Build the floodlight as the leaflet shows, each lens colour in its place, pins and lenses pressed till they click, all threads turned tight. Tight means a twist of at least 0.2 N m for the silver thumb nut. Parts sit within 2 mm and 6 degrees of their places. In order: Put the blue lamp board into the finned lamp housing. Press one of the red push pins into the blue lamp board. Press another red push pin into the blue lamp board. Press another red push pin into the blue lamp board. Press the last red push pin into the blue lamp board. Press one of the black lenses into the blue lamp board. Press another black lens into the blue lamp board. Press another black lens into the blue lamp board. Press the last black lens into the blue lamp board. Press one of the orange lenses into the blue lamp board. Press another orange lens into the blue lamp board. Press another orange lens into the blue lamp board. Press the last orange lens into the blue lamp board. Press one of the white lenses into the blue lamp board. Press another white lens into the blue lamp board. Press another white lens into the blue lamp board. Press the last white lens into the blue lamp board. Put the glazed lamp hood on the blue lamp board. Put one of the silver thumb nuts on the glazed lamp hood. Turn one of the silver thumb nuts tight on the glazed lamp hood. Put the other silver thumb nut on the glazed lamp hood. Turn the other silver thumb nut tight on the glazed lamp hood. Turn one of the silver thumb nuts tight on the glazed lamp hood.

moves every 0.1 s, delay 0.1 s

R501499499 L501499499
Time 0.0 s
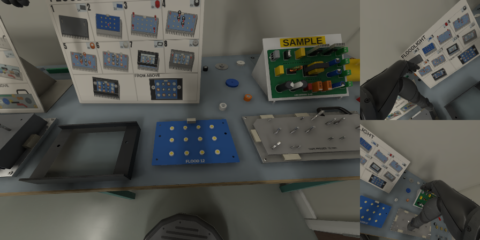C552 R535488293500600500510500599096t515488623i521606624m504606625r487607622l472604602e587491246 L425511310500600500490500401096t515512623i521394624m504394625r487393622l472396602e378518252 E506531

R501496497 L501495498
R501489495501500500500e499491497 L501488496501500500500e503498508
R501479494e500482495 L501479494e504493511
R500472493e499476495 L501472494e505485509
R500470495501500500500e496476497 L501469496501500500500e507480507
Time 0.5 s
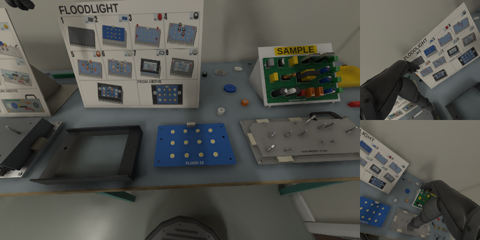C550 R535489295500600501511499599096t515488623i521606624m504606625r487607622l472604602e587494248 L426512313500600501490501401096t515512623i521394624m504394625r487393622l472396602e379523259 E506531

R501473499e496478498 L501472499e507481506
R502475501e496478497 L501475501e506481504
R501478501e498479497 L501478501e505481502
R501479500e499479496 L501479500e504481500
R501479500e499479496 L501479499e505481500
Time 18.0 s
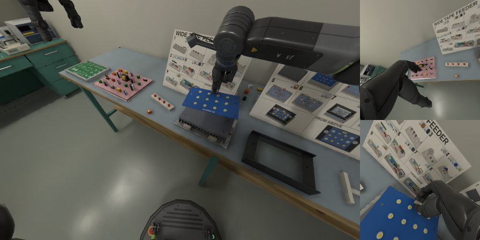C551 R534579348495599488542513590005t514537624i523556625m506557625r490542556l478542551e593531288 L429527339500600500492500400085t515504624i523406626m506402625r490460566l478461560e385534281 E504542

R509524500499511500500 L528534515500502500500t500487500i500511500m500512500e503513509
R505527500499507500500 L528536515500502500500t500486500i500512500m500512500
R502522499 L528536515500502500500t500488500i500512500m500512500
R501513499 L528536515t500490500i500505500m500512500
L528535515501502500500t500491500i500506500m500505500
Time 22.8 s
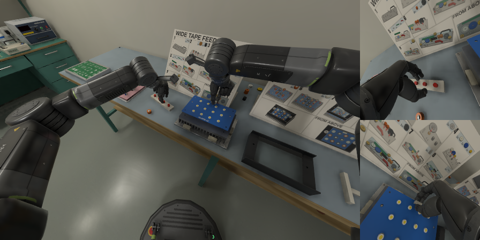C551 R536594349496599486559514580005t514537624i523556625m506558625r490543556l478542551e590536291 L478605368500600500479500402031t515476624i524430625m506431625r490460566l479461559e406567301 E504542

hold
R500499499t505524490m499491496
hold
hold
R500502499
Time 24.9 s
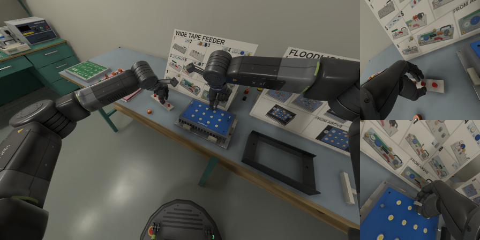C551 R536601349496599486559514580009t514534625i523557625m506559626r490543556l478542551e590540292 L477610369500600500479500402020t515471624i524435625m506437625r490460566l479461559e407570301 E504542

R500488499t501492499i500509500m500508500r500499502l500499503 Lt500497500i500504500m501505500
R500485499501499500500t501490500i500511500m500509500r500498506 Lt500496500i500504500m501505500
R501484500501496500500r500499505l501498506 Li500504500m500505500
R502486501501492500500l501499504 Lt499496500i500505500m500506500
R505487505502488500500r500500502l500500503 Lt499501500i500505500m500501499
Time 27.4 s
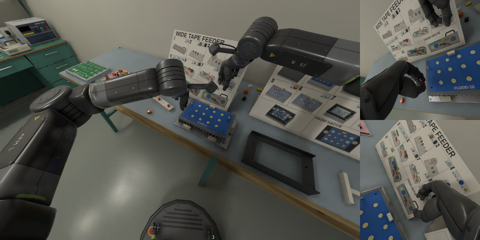C550 R546583362502600495502505600031t515523624i523570625m506570626r490540566l479539559e602538284 L503595341499600503483503402004t515465624i524445625m506446625r490458557l478458551e421563307 E504542

L501503497i499504499r500499500
hold
hold
hold
hold
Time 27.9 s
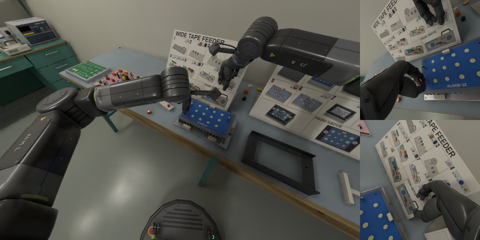C550 R546583362502600495502505600031t515523624i523570625m506570626r490540566l479539559e602538284 L504597339499600503483503402005t515466625i524445625m506446625r490457556l478458551e422564307 E504542

hold
R499499499
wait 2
L499501498
L499502496
L499503497
L499502498
R499498499 L499502499
L499502499
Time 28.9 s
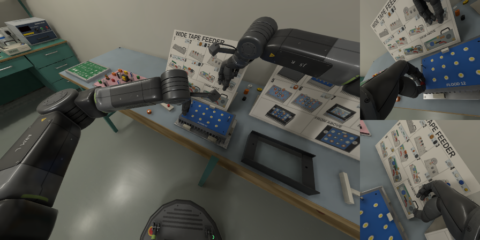C550 R546583362502600495502505600031t515523624i523570625m506570626r490540566l479539559e602538284 L504599338499600503483503402005t515466625i524445625m506446625r490457556l478458551e422565307 E504542

L500502499
L500503499
Lt499491497i498506498m500505497
Lt499490497m500506497
Lt500488496i498507497
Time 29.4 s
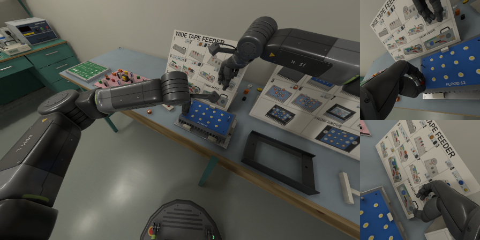C550 R546582362502600495502505600031t515523624i523570625m506570626r490540566l479539559e602538284 L504600338499600503483503402004t515465625i524445625m506447625r490457556l478458551e422566307 E504542

hold
Lr500500499
L500502499t501483494i498510497m499509496
L500503499t501479492i498511496m499510495e500499500
L500505499i497512495e499500500
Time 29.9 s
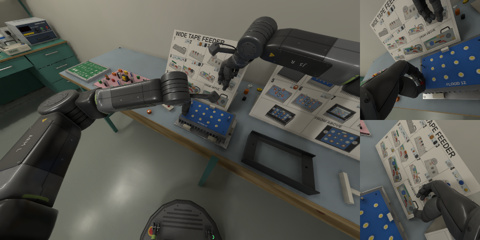C550 R546583362502600495502505600031t515523624i523570625m506570626r490540566l479539559e602538284 L504600338499600503483503402003t515465624i524445625m506448625r490457556l478458551e422566307 E504542

L499507499m500510495
L499508499
L499509498
L500509498
hold
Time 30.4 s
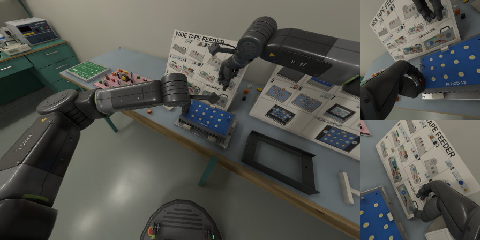C550 R546582363502600495502505600031t515523624i523570625m506570626r490540566l479539559e602538285 L504601339499600503483503402002t515464624i523445626m506449624r490457556l478458551e421566307 E504542

L500505499
L500502499
L500500499
hold
hold
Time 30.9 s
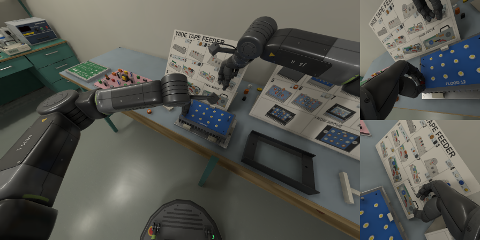C550 R546583363502600495502505600031t515523624i523570625m506570626r490540566l479539559e602538285 L504601338499600503483503402002t515464624i523445626m506449625r490457556l478458551e421566307 E504542

L500499498t500485495i498510496m500506497
L500498498t500495499i499504499m500502499
L500495499t500501500i500499500m500499500
L500492499t500501500
L501489502t500502499i500498499m500498499
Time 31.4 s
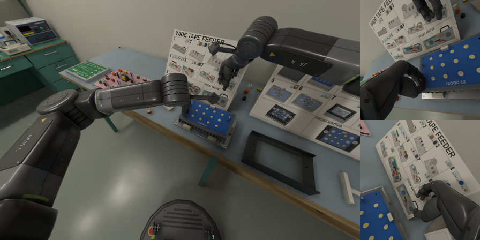C551 R546582362502600495502505600031t515523624i523570625m506570626r490540566l479539559e602538284 L504601338499600503483502402004t516465624i524444626m506448625r490457556l478458551e421566307 E504542

L501487505t500502499i499498499m500498499
L502493510t500505500i500494500m500493500r500501501l500501501
L502498513t500510501i500489501m500486501r500501502
L501502510i500491500m500487501r500502506l501502505
L500503504t500505501i500494500r500501504l501501504
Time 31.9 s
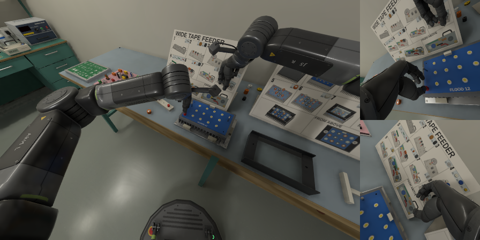C550 R546582362502600495502505600031t515523624i523570625m506570626r490540566l479539559e602538284 L505597342499600503483503402017t515471624i523437626m506440625r490458557l478459551e423564308 E504542

L500505500t500501500m500496500l501501506
L500505499r500500502
L499506499l500501504
L499507500r500500502l500500502
Lr500500502l500500501
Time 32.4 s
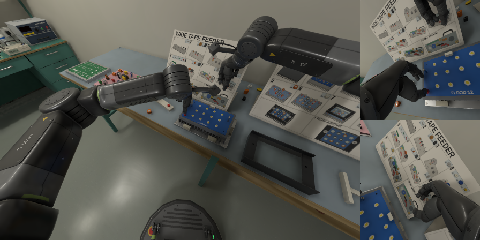C550 R546582362502600495502505600031t515523624i523570625m506570626r490540566l479539559e602538285 L505598343499600503483503402031t515477625i523431626m506431625r490459562l479461558e423565308 E504542

Lt500497500r500500502
Lr500500502
hold
Lt501496499r500501501
Lt501495499
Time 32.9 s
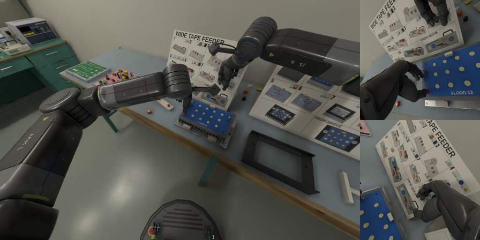C550 R546583363502600495502505600031t515523624i523570625m506570626r490540566l479539559e602538285 L505598344500600502483502402031t514477625i523431626m506431625r490459565l479461559e423565308 E504542

Lr500500501
hold
Lt502495500
hold
L498505500t502496500i500499500m500499500
L498501499
L499496499
